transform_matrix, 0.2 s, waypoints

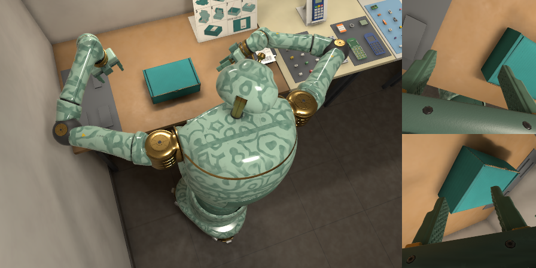R 452 -119 945, 7 72 -69, -69 53 49, 55. L 503 344 1012, 10 -14 -99, 28 -95 16, 80. Base. Camera -213 252 2046, 32 -15 -93, -32 -95 4
right matrix: -0.720 -0.691 0.072 0.452 -0.440 0.534 0.722 -0.119 -0.537 0.488 -0.688 0.945; gripper: 0.055
left matrix: 0.956 0.276 0.100 0.503 0.288 -0.947 -0.140 0.344 0.056 0.162 -0.985 1.012; gripper: 0.080
base: 0.000 0.000 0.000

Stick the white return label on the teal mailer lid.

right matrix: -0.855 -0.495 0.155 0.445 -0.175 0.557 0.812 -0.170 -0.488 0.667 -0.563 0.945; gripper: 0.045
left matrix: 0.957 0.273 0.098 0.504 0.285 -0.947 -0.145 0.343 0.053 0.166 -0.985 1.011
base: 0.000 0.000 -0.001
